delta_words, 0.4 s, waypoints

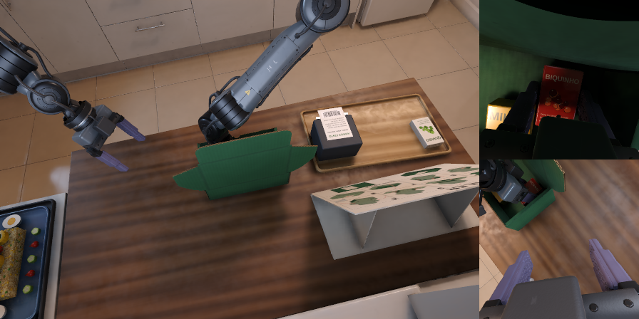R -315 592 361, 48 87 -16, -31 0 -95, 80. L -93 789 375, 6 95 -30, -98 0 -20, 57. Base. Camera 1594, -6 87 48, 100 7 0

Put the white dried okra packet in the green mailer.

R right 0 L right 5 up 71 away 14 open 9 B500500500
